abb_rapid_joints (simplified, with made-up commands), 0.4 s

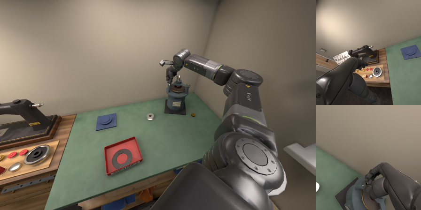R joints 96 78 -90 77 -109 62 -148, 500 -606 269, 0 0 -100, 87 -48 0, 6, tips 14 34 124, 24 55 126, 6 55 125, -10 43 55, -22 42 51. L joints 111 38 -85 95 -103 86 -122, 530 146 418, 0 0 -100, -100 0 0, 96, tips 15 12 123, 21 -106 124, 4 -106 125, -13 -107 122, -28 -104 102. Torso joints 350. Base. Head -44 40. Camera 57 -61 651, 54 -53 -65, -69 -72 1
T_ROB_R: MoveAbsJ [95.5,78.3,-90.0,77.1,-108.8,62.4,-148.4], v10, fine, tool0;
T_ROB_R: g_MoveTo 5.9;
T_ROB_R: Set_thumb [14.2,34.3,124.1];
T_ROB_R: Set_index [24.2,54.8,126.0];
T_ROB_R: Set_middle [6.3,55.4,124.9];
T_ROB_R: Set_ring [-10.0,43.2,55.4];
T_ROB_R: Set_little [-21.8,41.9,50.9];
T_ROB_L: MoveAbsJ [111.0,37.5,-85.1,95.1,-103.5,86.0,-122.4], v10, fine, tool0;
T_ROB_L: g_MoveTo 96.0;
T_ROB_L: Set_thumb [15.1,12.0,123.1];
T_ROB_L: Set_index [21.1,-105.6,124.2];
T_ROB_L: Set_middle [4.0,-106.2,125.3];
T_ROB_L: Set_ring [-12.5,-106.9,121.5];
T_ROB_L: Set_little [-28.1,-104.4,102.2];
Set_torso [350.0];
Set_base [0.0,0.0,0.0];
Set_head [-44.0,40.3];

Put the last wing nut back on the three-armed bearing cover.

T_ROB_R: MoveAbsJ [94.5,78.4,-90.3,77.2,-108.9,61.1,-147.9], v30, fine, tool0;
T_ROB_R: g_MoveTo 0.0;
T_ROB_R: Set_thumb [16.5,47.7,119.5];
T_ROB_R: Set_index [22.1,46.4,122.4];
T_ROB_R: Set_middle [5.8,51.0,122.6];
T_ROB_R: Set_ring [-10.3,42.7,55.6];
T_ROB_R: Set_little [-21.4,41.9,50.9];
